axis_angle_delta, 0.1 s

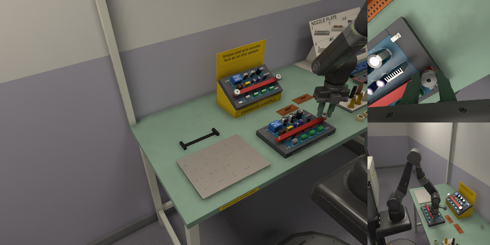R 370 -168 57, 0 0 -100, -49 -87 0, 27. Base. Camera -99 684 693, 72 -33 -61, -48 -88 -8

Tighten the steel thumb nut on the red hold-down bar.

position: -0.1 0.1 0.0; rotation: -0.01 0.00 -1.00 26.1; gripper: 0.0
base: 0.0 0.0 0.0
